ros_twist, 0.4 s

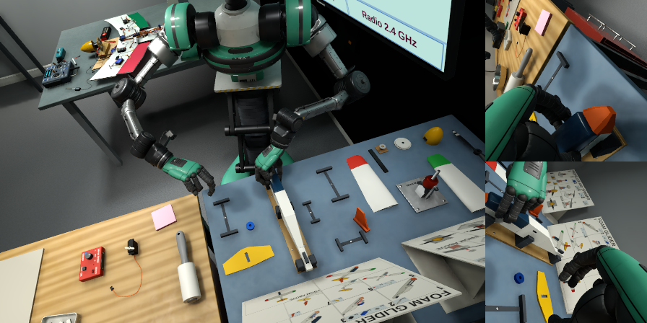R 572 -113 162, 39 27 -88, 15 93 35, 44, tips 15 17 124, 24 77 125, 6 77 125, -10 40 66, -21 39 59. L 479 95 74, 32 20 -93, -32 94 9, 26, tips 12 -22 124, 23 -64 124, 5 -63 123, -10 -43 56, -22 -42 51. Base. Camera 984 132 861, -59 -14 -79, -5 99 -14

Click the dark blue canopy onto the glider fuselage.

right_twist: {linear: {x: 0.000, y: 0.000, z: 0.000}, angular: {x: 0.00, y: 0.00, z: 0.00}}
right_gripper: {position: 0.044}
right_thumb: {thumb_x: 0.000, thumb_y: 0.000, thumb_z: 0.000}
right_index: {index_x: 0.000, index_y: 0.000, index_z: 0.000}
right_middle: {middle_x: 0.000, middle_y: 0.000, middle_z: 0.000}
right_ring: {ring_x: 0.000, ring_y: 0.000, ring_z: 0.000}
right_little: {little_x: 0.000, little_y: 0.000, little_z: 0.000}
left_twist: {linear: {x: 0.000, y: 0.001, z: 0.040}, angular: {x: 0.00, y: 0.00, z: 0.00}}
left_gripper: {position: 0.012}
left_thumb: {thumb_x: -0.003, thumb_y: 0.027, thumb_z: 0.011}
left_index: {index_x: 0.001, index_y: -0.011, index_z: 0.002}
left_middle: {middle_x: 0.000, middle_y: -0.011, middle_z: 0.003}
left_ring: {ring_x: 0.000, ring_y: 0.000, ring_z: 0.000}
left_little: {little_x: 0.000, little_y: 0.000, little_z: 0.000}
cmd_vel: {linear: {x: 0.000, y: 0.000}, angular: {z: 0.000}}
